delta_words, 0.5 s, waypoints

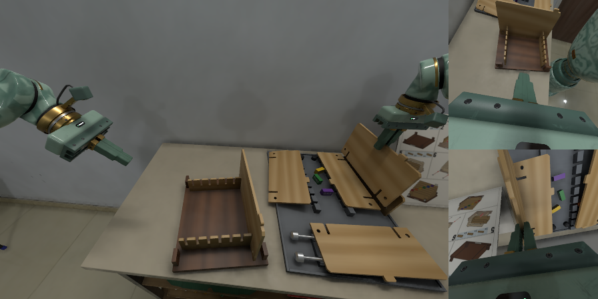R 495 299 389, 0 100 0, -100 0 9, 5. L -239 255 276, 70 71 -7, -9 0 -100, 0. Base. Head 0 39. Camera 1260, 0 63 78, 100 0 0

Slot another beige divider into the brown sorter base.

R left 27 up 82 close 5 L right 0 open 1 B500500500
